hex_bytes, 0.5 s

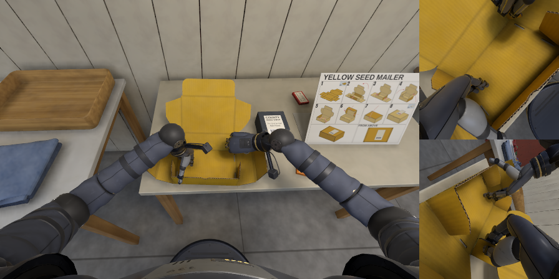R 101 623 398, -5 86 51, -100 -3 -4, 0, tips 14 41 122, 20 52 125, 5 51 125, -12 51 120, -27 50 109. L -92 642 306, -11 88 -47, -22 -48 -85, 96, tips 15 9 123, 21 -106 124, 5 -108 124, -13 -107 121, -28 -103 103. Base. Head 0 55. Camera 687, 0 82 58, 100 0 0

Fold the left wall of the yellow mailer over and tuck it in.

9047FE88580458380AFE87F080E7E680080080080080C80B80081A80C8077E47F48008008008008008000008008008008008008007F7813813800800800800800800800800800800800
